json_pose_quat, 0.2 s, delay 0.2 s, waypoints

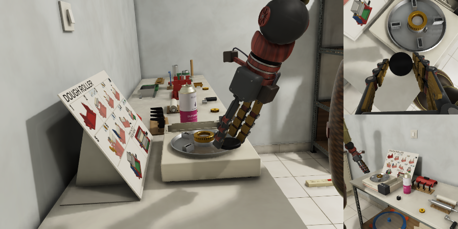R 412 208 133, 42 -19 -89, -41 -91 0, 57. Base. Camera 244 832 371, 43 -86 -27, -90 -43 -7
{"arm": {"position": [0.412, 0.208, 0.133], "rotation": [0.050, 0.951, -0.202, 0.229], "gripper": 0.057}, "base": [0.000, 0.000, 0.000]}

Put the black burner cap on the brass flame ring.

{"arm": {"position": [0.458, 0.161, 0.150], "rotation": [0.084, 0.911, -0.340, 0.220], "gripper": 0.051}}
